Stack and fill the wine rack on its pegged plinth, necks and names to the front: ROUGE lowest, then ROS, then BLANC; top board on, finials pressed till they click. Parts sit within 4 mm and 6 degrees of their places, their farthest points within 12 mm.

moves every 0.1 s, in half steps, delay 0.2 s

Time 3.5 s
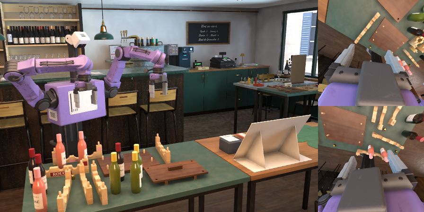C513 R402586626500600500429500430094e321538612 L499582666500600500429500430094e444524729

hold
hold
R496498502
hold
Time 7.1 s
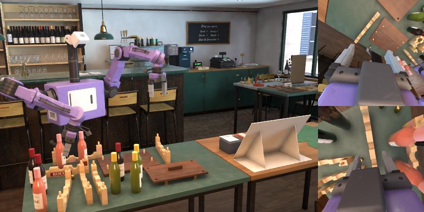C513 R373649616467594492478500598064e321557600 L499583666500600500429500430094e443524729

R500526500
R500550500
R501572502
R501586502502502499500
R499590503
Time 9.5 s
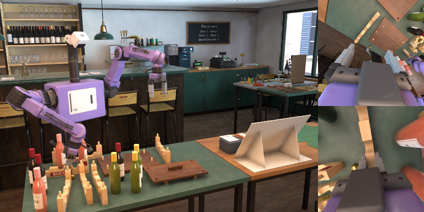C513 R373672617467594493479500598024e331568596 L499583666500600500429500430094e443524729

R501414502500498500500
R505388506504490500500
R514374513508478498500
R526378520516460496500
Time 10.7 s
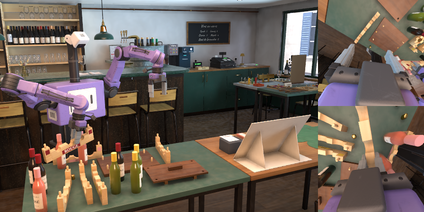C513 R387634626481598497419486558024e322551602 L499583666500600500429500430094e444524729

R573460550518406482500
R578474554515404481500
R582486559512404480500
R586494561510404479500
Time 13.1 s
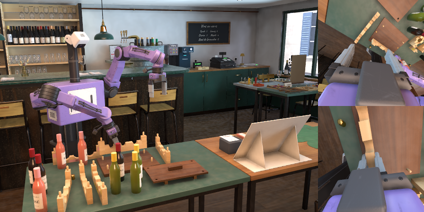C513 R438658661531594512536500407024e364567607 L499583666500600500429500430094e443524729

hold
R500504500
R500508500
R500516500
R500522500499500498500
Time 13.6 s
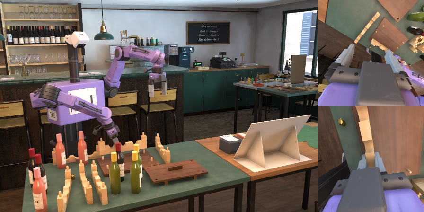C513 R438659661531594512536500407024e365567607 L499583666500600500429500430094e443524729

R500526500
R500528500
R500528500
R502532499
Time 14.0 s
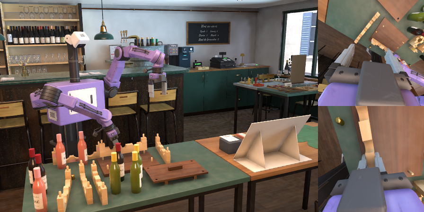C513 R438662661531594512536500407024e366569607 L499583666500600500429500430094e443524729

R502532499
R502528499
hold
hold
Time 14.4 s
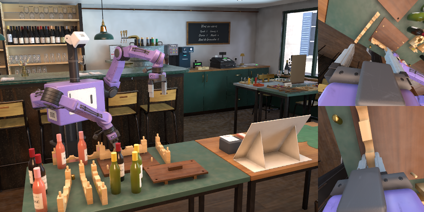C513 R438667661532594512536500407024e367571607 L499583666500600500429500430094e443524729

R502506499
hold
hold
R502506499500502500540
hold
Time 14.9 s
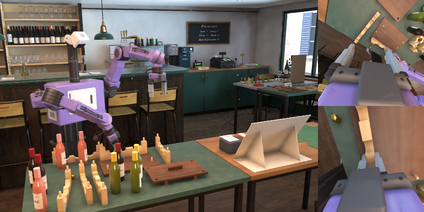C513 R438667661532594512536500407024e367572607 L499583666500600500429500430094e444524729

hold
hold
R498496501
R498482501
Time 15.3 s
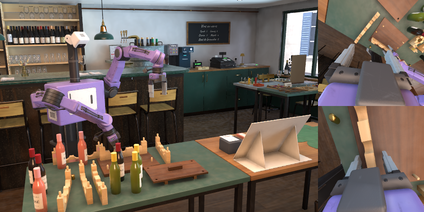C513 R438668661532594512535500406064e368572608 L499583666500600500429500430094e444524729

R497466499
R496444493500502500500
R491428482501506502500
R482426464505516504500
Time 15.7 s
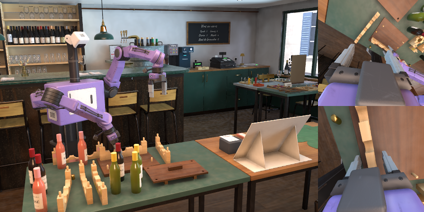C513 R438665661532594512535500406064e366570607 L499583666500600500429500430094e444524729

R473432444506524508500
R462452423510536511500
R456466406511542512500
R451478397512548514500
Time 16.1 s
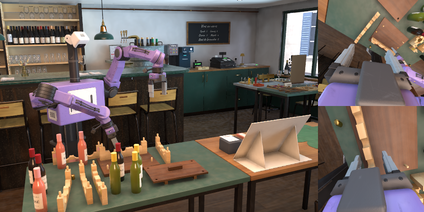C513 R435654655530595511526503403064e358564604 L499583666500600500429500430094e444524729

R449482393510550515500
R448484392510550515500
R448486392510550515500
R447490390508550516500
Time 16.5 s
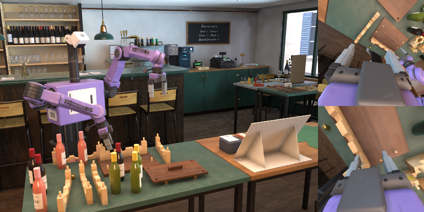C513 R428651639526596510501510400064e345563600 L499583666500600500429500430094e444524729

R447494390508552516500
R447496390507552514500
R447498390507552514500
R447500390506552515500
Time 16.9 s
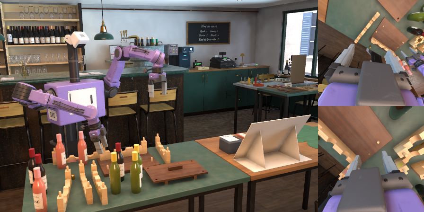C513 R420650623521597508474513404064e334563597 L499583666500600500429500430094e444524729

R447500390506552515500
R449500389505552513500
R450500391504552512500
R448502392502552512500
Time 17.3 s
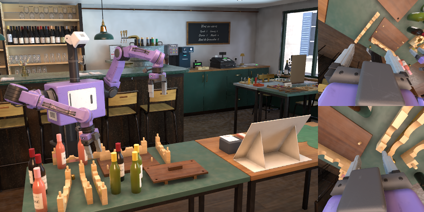C513 R413650606516599506449514415064e326564597 L499583666500600500429500430094e444524729

R448504392502552512500
R447506390502552512500
R447510390502552512500
R447514390502552512500
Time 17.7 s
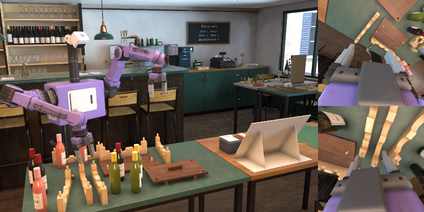C513 R405650590512599504428511432064e321565597 L499583666500600500429500430094e444524729

R448518392499552512500
R448520392499552512500
R449522393497552511500
R451520397498550510500
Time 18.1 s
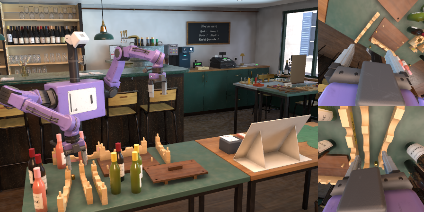C513 R397652574506600503412507454064e319567596 L499583666500600500429500430094e443524729

R456520406497546508500
R465514424497538508500
R474510446497526506500
R483506468497516504500
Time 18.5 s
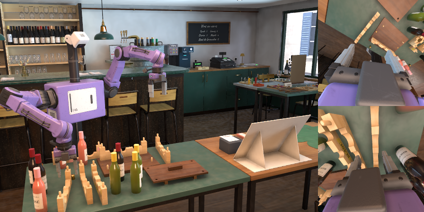C513 R391655560502600501403502477064e321569596 L499583666500600500429500430094e443524729

R492502484
hold
hold
hold
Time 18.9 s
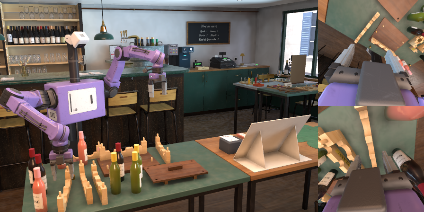C513 R389656556501600500401500483064e321570595 L499583666500600500429500430094e443524729

R500512500
R500526500
R502550499
R502572499
R503584501
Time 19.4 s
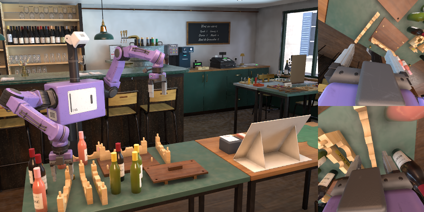C513 R389658556500600500401500484064e322571595 L499583666500600500429500430094e443524729

R501590502501500502500
R501580502
R501570502
R500552500
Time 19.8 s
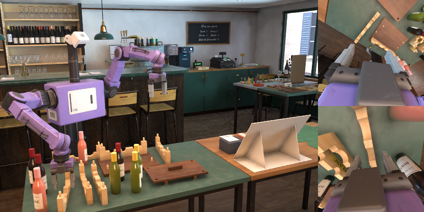C513 R389670555500600500401500484064e326577594 L499583666500600500429500430094e443524729

R500536500
R500520500
hold
hold
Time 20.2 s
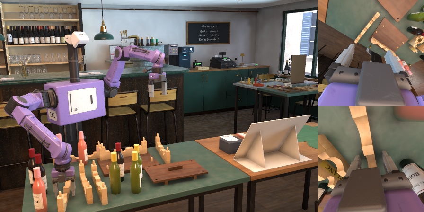C513 R389678555499600500401500484064e328580594 L499583666500600500429500430094e443524729

hold
R500500500
hold
R500500500500500500460
R500500500500500500460
R500500500500500500460
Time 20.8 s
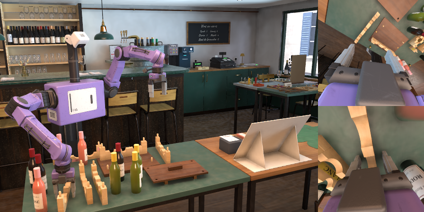C513 R389679556500600500401500484064e328580594 L499583666500600500429500430094e443524729

R500500500500500500465
hold
hold
R500498500
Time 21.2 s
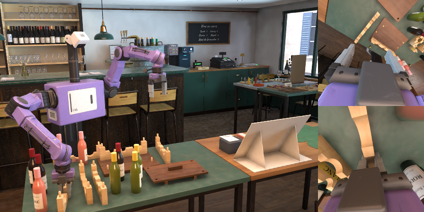C513 R389679556500600500401500483024e328580594 L499583666500600500429500430094e443524729

R500486500
R500470500
R500438500
R502408504
R506380508
R513364516
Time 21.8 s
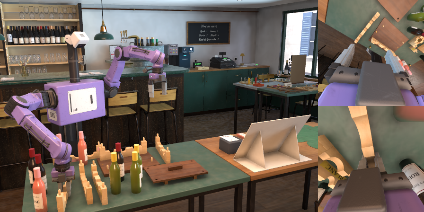C513 R389674555500600500401500484024e326577594 L499583666500600500429500430094e444524729

R525364530500504500500
R536374544500506500500
R552398561500516500500
R565424574501524502500
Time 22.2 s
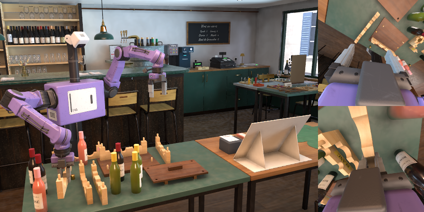C513 R391655558500600500401500484024e323568596 L499583666500600500429500430094e444524729

R575454585501536502500
R584476592500544500500
R588490596502550499500
R589496598502552499500
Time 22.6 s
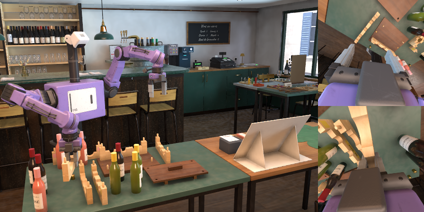C513 R400644568500600500400500497024e327563597 L499583666500600500429500430094e443524729

R590498600502552499500
R588498601500554500500
R588500601499554498500
R588500601499554498500
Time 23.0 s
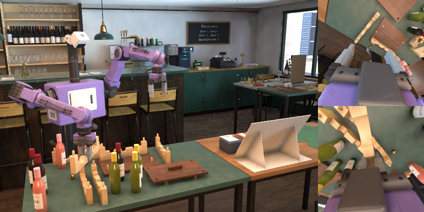C513 R414643582500600500403500523024e337561598 L499583666500600500429500430094e443524729

R590500600501554497500
R590500600501554497500
R589506598502554499500
R586514597500554500500
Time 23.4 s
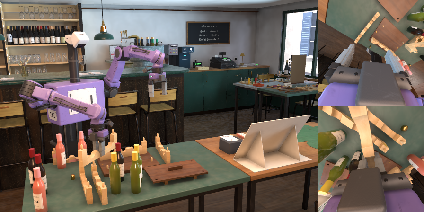C513 R427644597500600500413500549024e349561601 L499583666500600500429500430094e443524729

R584528596502552499500
R582538593499552498500
R581546591501552497500
R580552589499554498500
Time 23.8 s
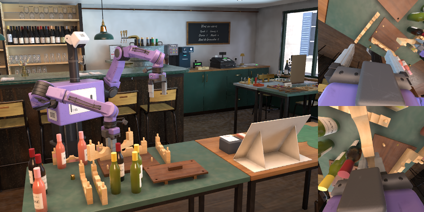C513 R440646611500600500430500571024e362564607 L499583666500600500429500430094e443524729

R577556584501550497500
R569560577499546498500
R556562561501536497500
R538562543500526500500
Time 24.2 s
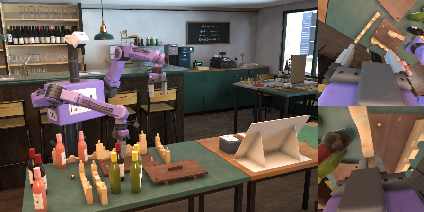C513 R451654624500600500451500587024e375570614 L499583666500600500429500430094e443524729

R522554525
R510542511500508500500
R504526503
hold
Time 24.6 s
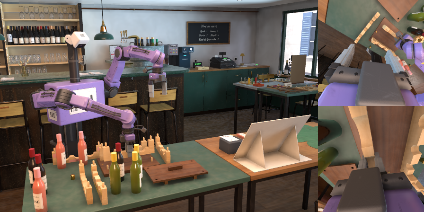C513 R457662631500600500464500593024e381576618 L499583666500600500429500430094e443524729

hold
R500502500
R500500500
hold
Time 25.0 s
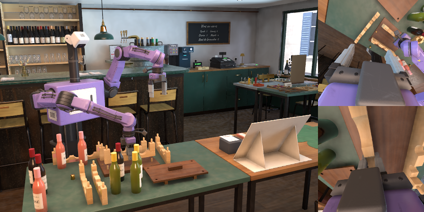C513 R458665631500600500465500594024e381578618 L499583666500600500429500430094e443524729

hold
R500502500
R500508500
R498516501
R498522501
R498526501
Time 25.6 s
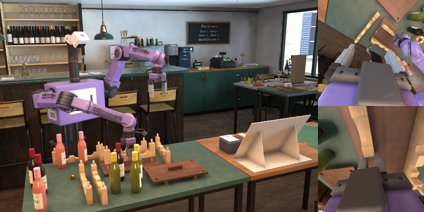C513 R458666631500600500465500594024e381578619 L499583666500600500429500430094e443524729

R500526500
R501528502
R500532500499500498500
R500534500
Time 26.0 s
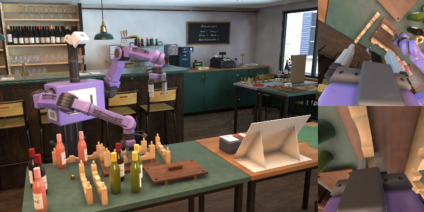C513 R458669631500600500464500593024e382581619 L499583666500600500429500430094e443524729

R500528500
R502520499
hold
hold
